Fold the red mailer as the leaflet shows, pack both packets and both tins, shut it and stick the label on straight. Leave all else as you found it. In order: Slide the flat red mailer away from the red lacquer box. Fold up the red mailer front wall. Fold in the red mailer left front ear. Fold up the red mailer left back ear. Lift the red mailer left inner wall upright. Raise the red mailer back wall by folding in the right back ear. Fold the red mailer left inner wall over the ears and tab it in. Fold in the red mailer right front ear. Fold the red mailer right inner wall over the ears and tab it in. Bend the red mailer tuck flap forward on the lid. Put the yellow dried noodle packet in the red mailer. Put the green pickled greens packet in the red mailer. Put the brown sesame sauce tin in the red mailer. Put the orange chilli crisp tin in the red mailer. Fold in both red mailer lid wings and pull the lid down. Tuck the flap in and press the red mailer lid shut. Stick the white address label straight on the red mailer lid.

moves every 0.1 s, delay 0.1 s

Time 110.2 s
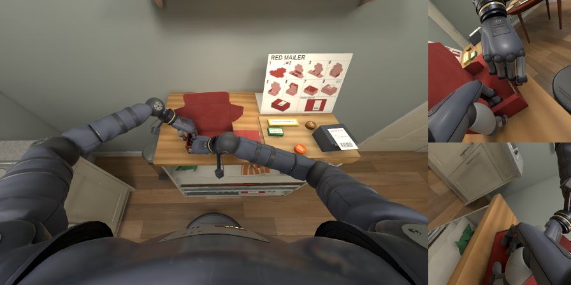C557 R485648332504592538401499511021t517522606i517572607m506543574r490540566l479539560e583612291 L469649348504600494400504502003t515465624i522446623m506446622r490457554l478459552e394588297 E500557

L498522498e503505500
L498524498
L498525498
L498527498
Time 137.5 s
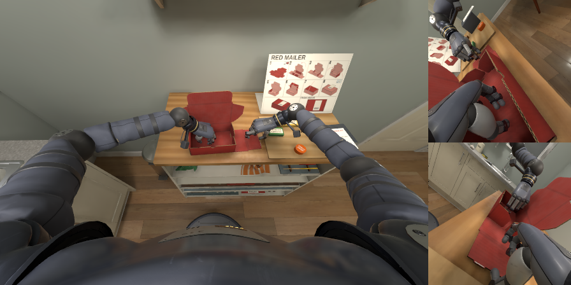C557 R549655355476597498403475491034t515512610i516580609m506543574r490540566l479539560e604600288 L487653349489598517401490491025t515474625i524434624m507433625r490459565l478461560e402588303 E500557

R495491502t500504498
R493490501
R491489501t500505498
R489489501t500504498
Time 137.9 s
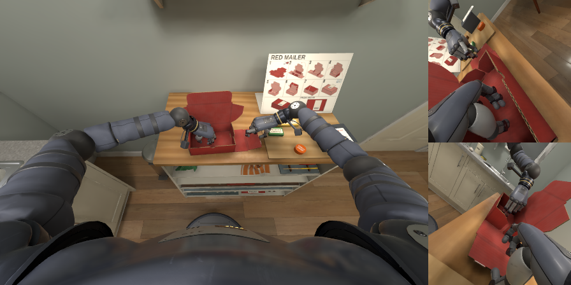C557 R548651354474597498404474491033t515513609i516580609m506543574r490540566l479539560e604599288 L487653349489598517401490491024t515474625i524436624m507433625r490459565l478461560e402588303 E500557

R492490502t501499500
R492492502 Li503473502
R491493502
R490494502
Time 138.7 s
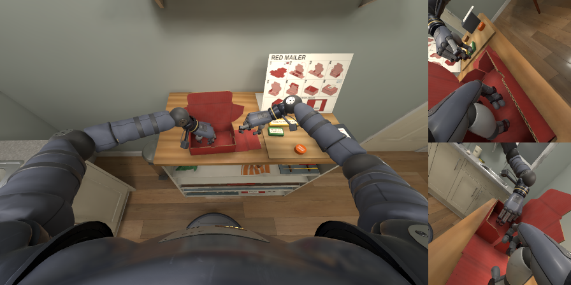C557 R538643354473596497404473491031t516515608i516580609m506543574r490540566l479539560e604598289 L488653349489598517401490491025t515474625i523435624m507433625r490459565l478461560e402588303 E500557

R483504504499500506500 Li503472502
R483508504499500506500
R484510504500500505500e491506502
R486510503500500505500 Li504472502
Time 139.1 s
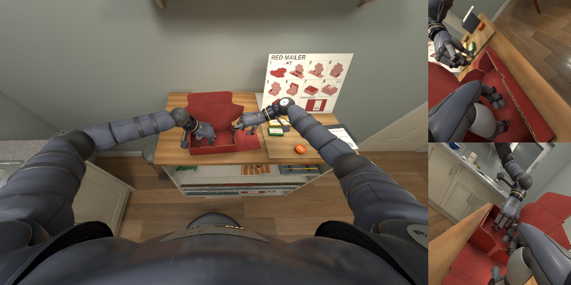C557 R530644354465594496407465491031t516515608i516580609m506543574r490540566l479539560e599602290 L488653349489598517401490491025t515474625i523435624m507433625r490459565l478461560e402588303 E500557

R488510503499500505500
R490511504
R492511504 Li504471502
R495508503
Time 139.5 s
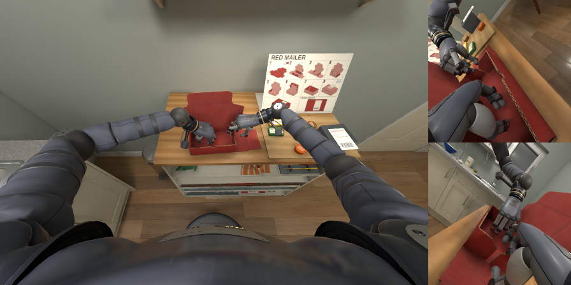C557 R524647355459591496409459491031t516515608i516580609m506543574r490540566l479539560e595604291 L487653349489598517401490491025t515474625i523435624m507433625r490459565l478461560e402588303 E500557

hold
hold
hold
R501489503
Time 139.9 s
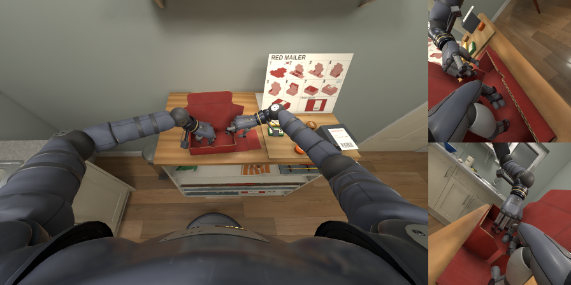C557 R522649355459591496409459491031t516515608i516580609m506543574r490540566l479539560e594605292 L487653349489598517401490491025t515474625i523435624m507433625r490459565l478461560e402588303 E500557

R503477503
R511476502500500498500 Li504470502
R520481501500500495500
R530487502500500493500
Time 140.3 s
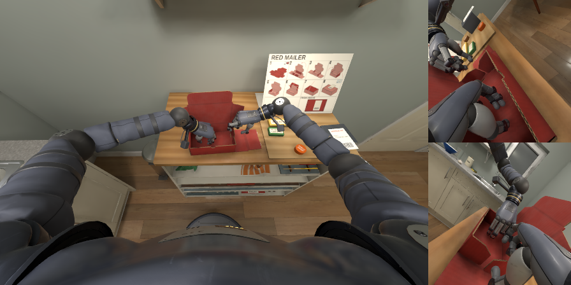C557 R526640354462592496408462491031t516515608i516580609m506543574r490540566l479539560e597602292 L488653349489598517401490491025t515474625i524435625m507433625r490459565l478461560e402588303 E500557

R537494501500500492500e521484495
R536503501500500493500 Li504470501
R531511503500500495500
R525520503500500497500
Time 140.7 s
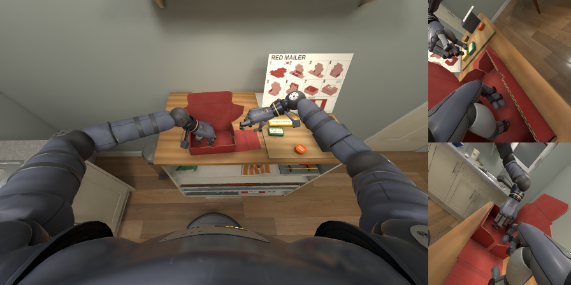C557 R541638354472596497404472491031t516515608i516580609m506543574r490540566l479539560e605596290 L487653349489598517401490491025t515474625i524435625m507433625r490459565l478461560e402588303 E500557

R521527504
R518530504
R516528504
R510518504
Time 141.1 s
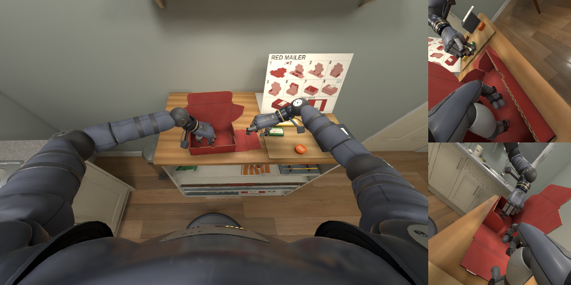C557 R550649354474596498404474491031t516515608i516580609m506543574r490540566l479539560e606598288 L487653349489598517401490491025t515474625i524434624m507433625r490459565l478461560e402588303 E500557

hold
Li503471502
hold
R501503502
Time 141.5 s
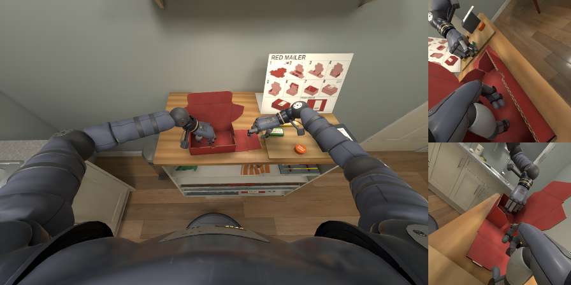C557 R551651355474596498404474491031t516515608i516580609m506543574r490540566l479539560e605599288 L487653349489598517401490491025t515474625i523434624m507433625r490459565l478461560e402588303 E500557

R501509503
R501515503
R501515502
R501512502
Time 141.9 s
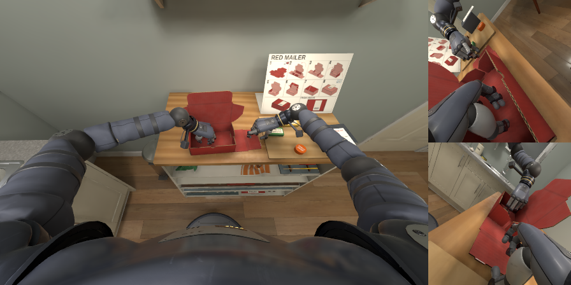C557 R551654355474596498404474491031t516515608i516580609m506543574r490540566l479539560e604600288 L487653349489598517401490491025t515474625i523434624m507433625r490459565l478461560e402588303 E500557

Rt499499501 Li504472502
hold
R499511502
R497511502
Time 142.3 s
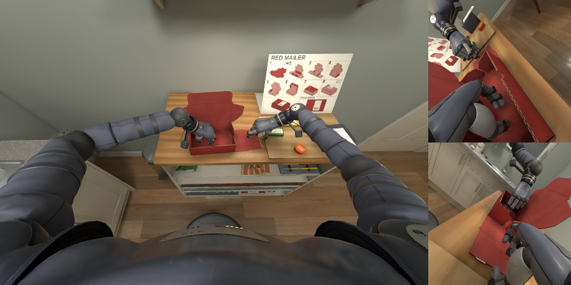C557 R551655355475597499403475491031t516515607i516580609m506543574r490540566l479539560e604600289 L487653350489598517401490491025t515474625i523434624m507433625r490459565l478461560e403588303 E500557

R494511501 Li505473502
R492510501t498500501
R493508501
R496505501
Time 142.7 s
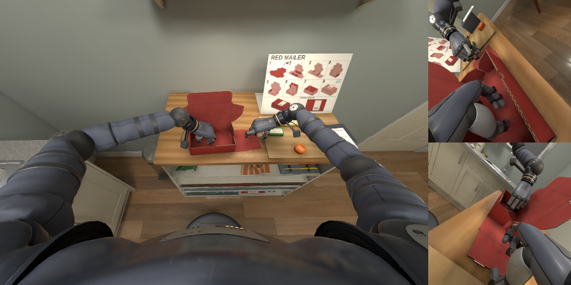C557 R549655355476597499403476491034t516513609i516580609m506543574r490540566l479539560e603600289 L487653350489598517401490491025t515474625i524434624m507433625r490459565l478461560e402588303 E500557

R498501501t499502500
R499497502t499502499 Li504473502
R499494502e504495500
R498492502t501500499
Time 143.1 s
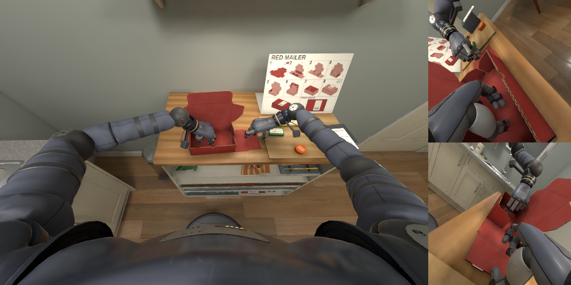C557 R548654354475597498404474491032t515515609i516580609m506543574r490540566l479539560e603600288 L487653349489598517401490491025t515474625i524434624m507433625r490459565l478461560e402588302 E500557

R497491502 Li503473502
R495490502
R494490502
R493491502
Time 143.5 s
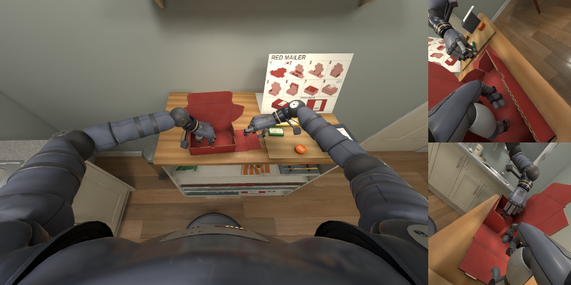C557 R546649354474597498404474491032t516514608i516580609m506543574r490540566l479539560e605598288 L487653349489598517401490491025t515474625i524434624m507433625r490459565l478461560e402588303 E500557

R492492502
R491493502
R491495502
R489496502
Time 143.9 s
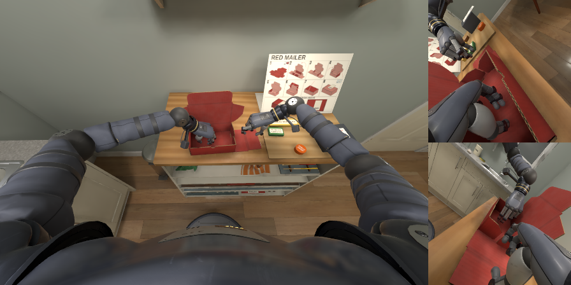C557 R542645354474597498404474491032t516514608i516580609m506543574r490540566l479539560e605598289 L487653349489598517401490491025t515474625i524434624m507433625r490459565l478461560e402588303 E500557

R486497502499500502500
R484498503499500504500
R483501504499500506500
R483504504499501506500 Li503474502
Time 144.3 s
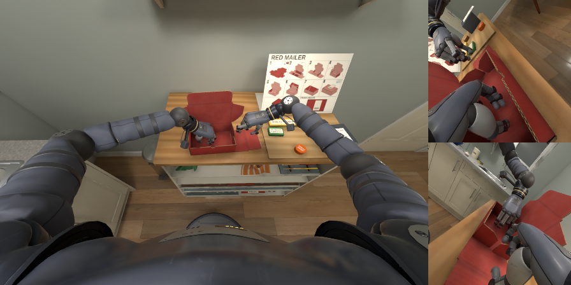C557 R535642354470595497405470491032t516514608i516580609m506543574r490540566l479539560e603599290 L487653349489598517401490491025t515474625i524434624m507433625r490459565l478461560e402588303 E500557

R484507504499500506500
R485509504500500505500
R485510504500500505500
R487511504499500504500
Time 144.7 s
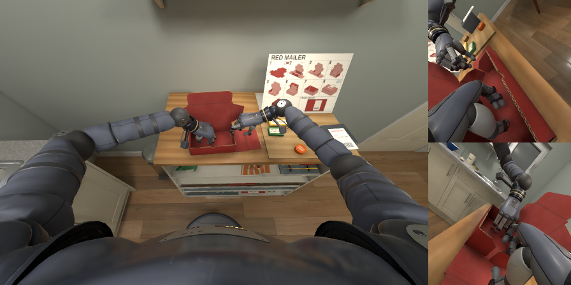C557 R527645354462593497408462492032t516514608i516580609m506543574r490540566l479539560e598602290 L487653349489598517401490491025t515474625i523435624m507433625r490459565l478461560e402588303 E500557

R490511504499500503500
R492511504
R496508503
hold
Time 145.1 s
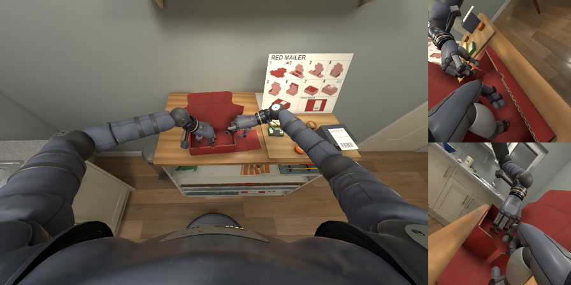C557 R523649355459591496409459492032t516514608i516580609m506543574r490540566l479539560e594605291 L487653349489598517401490491025t515474625i523435624m507433625r490459565l478461560e402588303 E500557

hold
Li504474503
R501496503 L499515500
R501487503 L499512500
R502480502500500499500e510490502 L499511500
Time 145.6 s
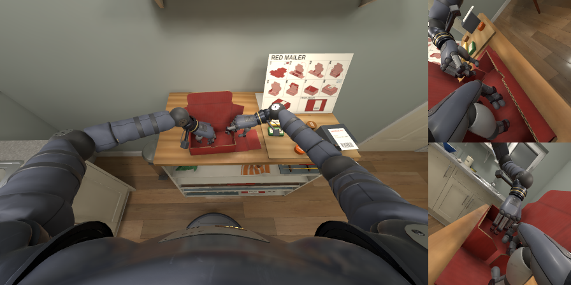C557 R523647355459591496409459492032t516514608i516580609m506543574r490540566l479539560e594605291 L487653349489598517401490491025t515474625i524435625m507433625r490459565l478461560e402588303 E500557

R504479501500500498500 L499510500
R511482499500501496500 L499509499
R521486497500502492500 L498510499
R527494496500502491500 L497510499i503476501
